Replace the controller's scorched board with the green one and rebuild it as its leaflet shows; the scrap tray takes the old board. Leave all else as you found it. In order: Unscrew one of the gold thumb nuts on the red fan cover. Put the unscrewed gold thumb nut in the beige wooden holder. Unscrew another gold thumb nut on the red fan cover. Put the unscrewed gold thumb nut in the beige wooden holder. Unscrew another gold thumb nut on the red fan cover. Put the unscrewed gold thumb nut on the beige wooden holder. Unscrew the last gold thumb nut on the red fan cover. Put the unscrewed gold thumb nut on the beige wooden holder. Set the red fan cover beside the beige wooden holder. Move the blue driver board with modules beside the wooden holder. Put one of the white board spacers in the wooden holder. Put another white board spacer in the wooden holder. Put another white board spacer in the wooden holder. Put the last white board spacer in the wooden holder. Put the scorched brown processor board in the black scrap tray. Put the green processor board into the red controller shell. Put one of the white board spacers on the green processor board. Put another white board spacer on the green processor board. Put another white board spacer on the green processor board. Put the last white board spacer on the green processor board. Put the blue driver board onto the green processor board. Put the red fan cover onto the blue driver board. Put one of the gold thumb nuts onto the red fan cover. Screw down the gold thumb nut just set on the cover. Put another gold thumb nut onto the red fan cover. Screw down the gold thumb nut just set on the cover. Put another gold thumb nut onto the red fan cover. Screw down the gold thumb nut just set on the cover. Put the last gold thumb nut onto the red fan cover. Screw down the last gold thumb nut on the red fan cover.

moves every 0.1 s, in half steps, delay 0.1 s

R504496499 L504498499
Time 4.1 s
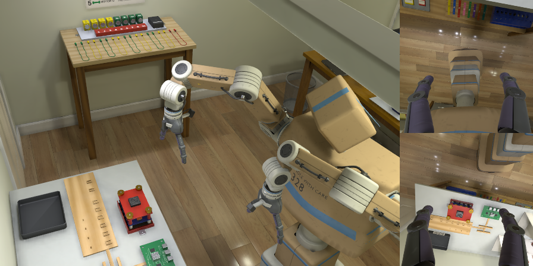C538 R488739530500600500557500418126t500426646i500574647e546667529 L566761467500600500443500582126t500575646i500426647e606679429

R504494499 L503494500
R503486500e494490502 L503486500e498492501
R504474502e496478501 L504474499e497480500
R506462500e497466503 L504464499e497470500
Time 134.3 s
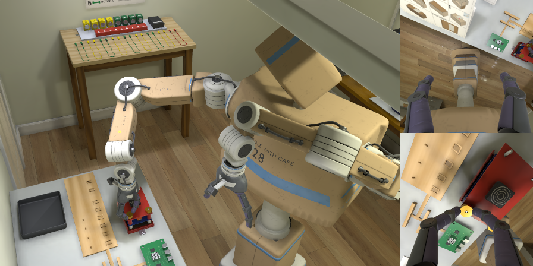C538 R451793499500600501540499592020t500482646i500518646e453688540 L530713440500600500425500566126t500575646i500426647e578634413

R506496500500396500500
R506498500500398500500
R506496500500398500500
R504494502500398500500e498486494
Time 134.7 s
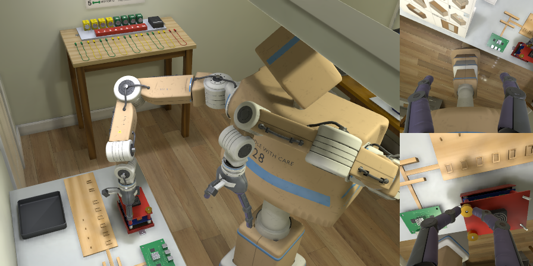C538 R451793499500600500464499593019t500483646i500519646e453687539 L530713440500600500425500566126t500575646i500426647e578634413

R504494502500396500500
R503494500500404500500
R503494500500440500500
R504496502500480500500
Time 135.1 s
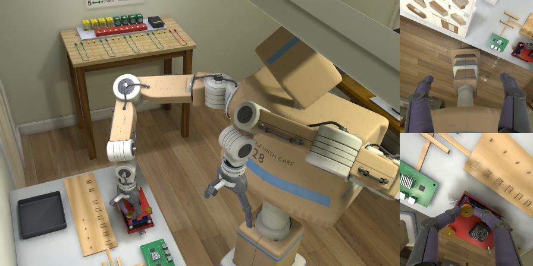C538 R451792499500600500411500546019t500483646i500519646e453685538 L530713440500600500425500566126t500575646i500426647e578634413

R503496500
hold
R503494500
R503480500
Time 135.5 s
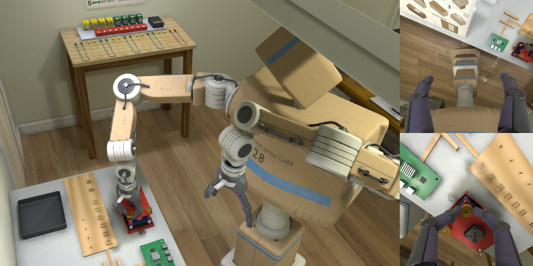C538 R451792499500600500409500542019t500483646i500519646e453685539 L530713440500600500425500566126t500575646i500426647e578634413

R503466503499502498500
R502466511499510498500
R500472524500522500500
R497484551501542502500
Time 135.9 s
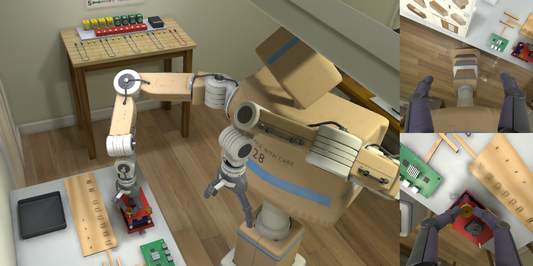C538 R451786500500600499412501547019t500483646i500519646e453682544 L530713440500600500425500566126t500575646i500426647e578634413

R495492573500562500500
R493496589500576500500
R491498596500582500500
R491498601502584499500
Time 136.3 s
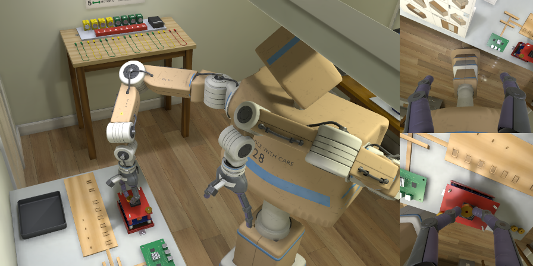C538 R449785517500600499445501584019t500483646i500519646e459682562 L530713440500600500425500566126t500575646i500426647e578634413

R491498599502584499500
R491502599501588502500
R493512594501586502500
R493532583500584500500
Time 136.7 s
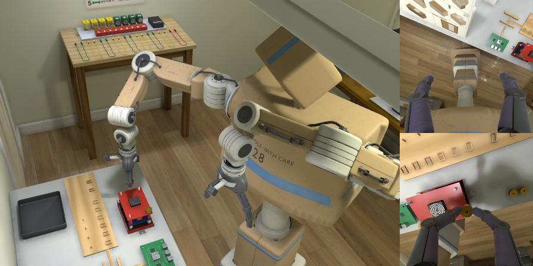C538 R447786539500600500508501600019t500483646i500519646e467681577 L530713440500600500425500566126t500575646i500426647e578634413

R494552575500584500500
R494562569501584502500
R494566569501584502500
R496558562501574502500
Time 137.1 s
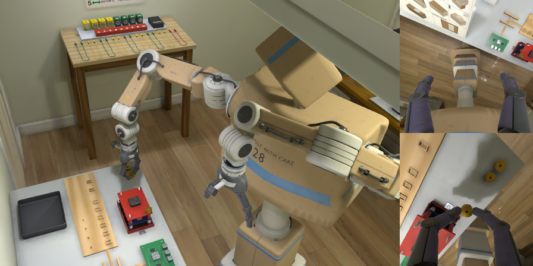C538 R445799555500600500566500575019t500483646i500519646e467683576 L530713440500600500425500566126t500575646i500426647e578634413

R498548552501562502500
R500534530500540503500
R502524514498520501500
R504516505e495520488
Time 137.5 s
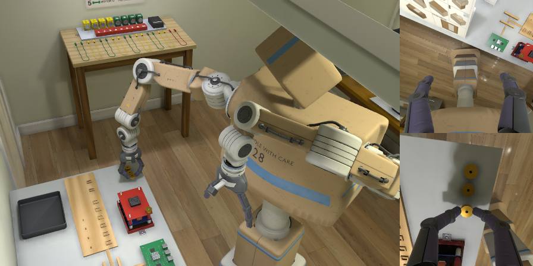C538 R444810565500600500590500543019t500483646i500519646e465688572 L530713440500600500425500566126t500575646i500426647e578634413

R504512502e499518493
R503506500501500502500
hold
hold
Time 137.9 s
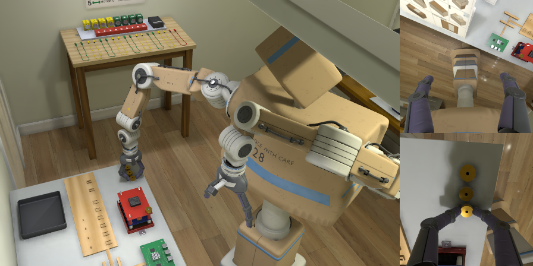C538 R444812565500600500591500542019t500483646i500519646e465690572 L530713440500600500425500566126t500575646i500426647e578634413

hold
Rt500508497i500488496
Rt500503499i500496499
Rt500499500i500501500
Rt500497500i500503500
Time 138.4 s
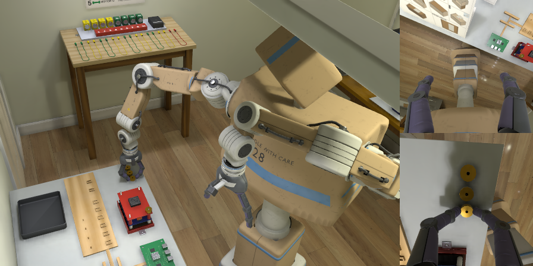C538 R444812565500600500591500542022t500482646i500520647e465690572 L530713440500600500425500566126t500575646i500426647e578634413

Rt500495500i500505500
Rt500493500i500505500
Rt500495500i500503500
Rt500498500
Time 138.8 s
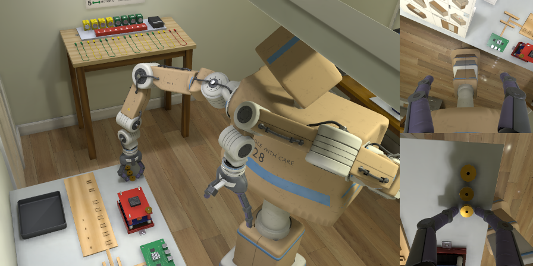C538 R444812565500600500591500542033t500475646i500525647e465690572 L530713440500600500425500566126t500575646i500426647e578634413

R503494500
R503476497500502500500
R506456492500512500500
R514446477500540500500
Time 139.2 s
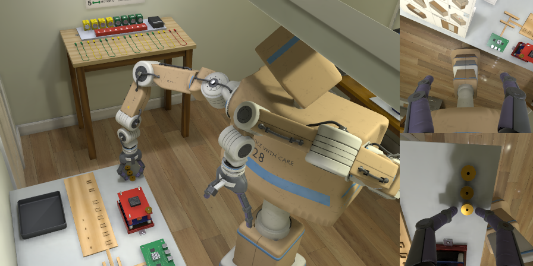C538 R444808564500600500592500538033t500475646i500525647e466686575 L530713440500600500425500566126t500575646i500426647e578634413

R521442460500568500500
R523436448500586500500
R525436443500592500500
R526436442499596498500
